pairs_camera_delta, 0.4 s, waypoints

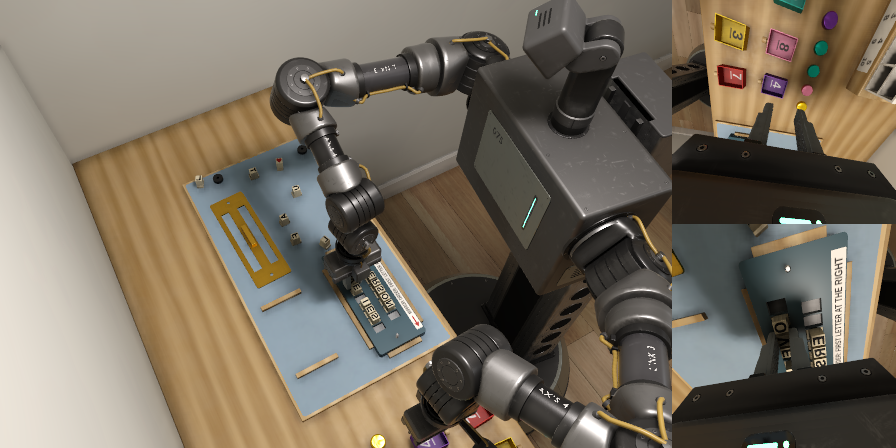R 35 123 1346, 1 54 84, 88 -41 25, 16. L 162 344 1042, 1 54 84, -89 40 -24, 31. Base. Camera 2061, -1 -54 -84

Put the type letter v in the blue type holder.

R: position x=+0 y=+0 z=+0 grip=+16 | L: position x=+0 y=+0 z=+0 | base forward=+0 left=+0 turn_left=+0.0
